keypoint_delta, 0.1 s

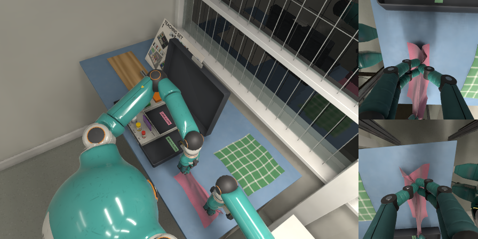R 211 1017 322, -1 100 0, -85 -1 -52, 0, tips 0 -8 146, 12 2 147, -12 4 147. L 109 1017 494, -1 100 0, 85 1 53, 0, tips 0 8 145, 12 -4 147, -12 -2 147. Base. Camera 1129, 6 80 60, 100 -7 0

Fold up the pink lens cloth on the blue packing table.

R493471494498500499498500499t500520490i500486493m500484493 L493470493502500503495500498t500483491i500513493m500513493 B500500500
